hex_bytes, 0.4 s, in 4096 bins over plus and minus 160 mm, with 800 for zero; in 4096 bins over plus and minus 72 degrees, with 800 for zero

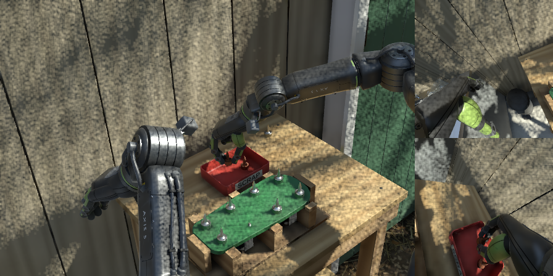R 1 855 1085, 1 100 0, -96 1 29, 13, tips 15 34 123, 23 63 125, 5 61 124, -10 43 56, -22 41 51. L -182 660 688, 0 100 0, 85 0 -53, 96, tips 15 12 123, 21 -106 124, 4 -106 125, -13 -107 122, -28 -104 102. Base. Camera 918, -4 59 81, 100 6 0

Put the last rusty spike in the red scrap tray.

7FF80A859800800800FFF800800800800800800800800800800800800800800800800800800800800800000800800800800800800800800800800800800800800800800800800
